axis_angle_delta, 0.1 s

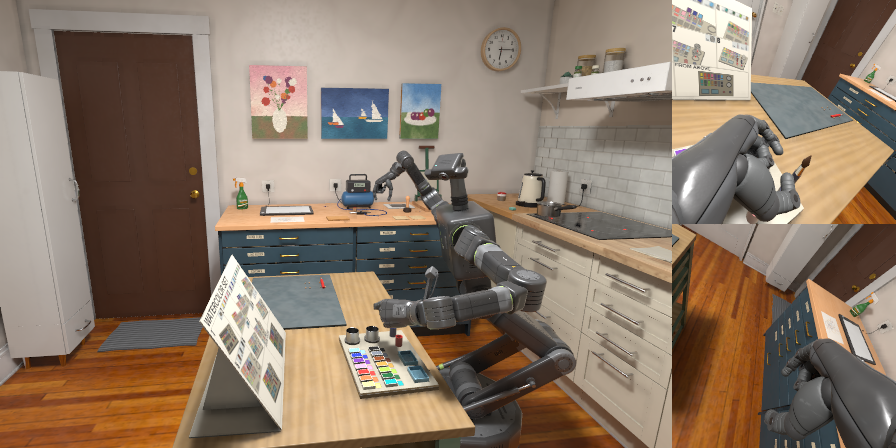R 354 -418 285, 0 0 -100, 98 -19 0, 32, tips 15 14 124, 15 79 125, 7 44 74, -10 41 66, -22 39 59. L 354 521 114, -4 -85 -52, -100 7 -4, 14, tips 17 -27 106, 17 -67 108, 6 -44 74, -10 -41 65, -21 -39 59. Base. Camera 444 1613 632, 7 -97 -23, -100 -7 0

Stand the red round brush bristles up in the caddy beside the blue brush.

right position: 0.0 0.0 0.0; gripper: 3.2; thumb: 0.0 0.0 0.0; index: 0.0 0.0 0.0; middle: 0.0 0.0 -0.1; ring: 0.0 0.0 0.0; little: 0.0 0.0 0.0
left position: 1.4 -2.5 4.2; rotation: 0.99 0.14 0.10 5.0; gripper: 1.4; thumb: 0.0 0.0 0.0; index: 0.0 0.0 0.0; middle: 0.0 0.0 0.0; ring: 0.0 0.1 0.1; little: 0.0 0.0 0.0
base: 0.0 0.0 0.0
